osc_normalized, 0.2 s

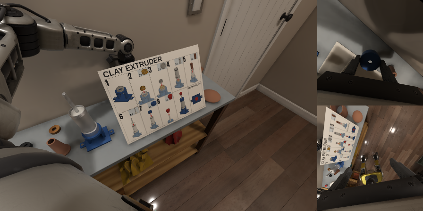R 395 -83 538, 0 0 -100, 0 -100 0, 110. L 506 359 83, 0 0 -100, 99 -16 0, 56. Base. Head 24 49. Camera 111 32 503, 60 27 -75, 41 -91 0

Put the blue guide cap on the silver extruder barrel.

[0.000, 0.000, 0.000, 0.000, 0.000, 0.000, -1.00, -0.015, -0.024, 0.167, 0.001, 0.002, 0.366, 0.16, 0.000, 0.000, 0.000, 0.000, 0.000]
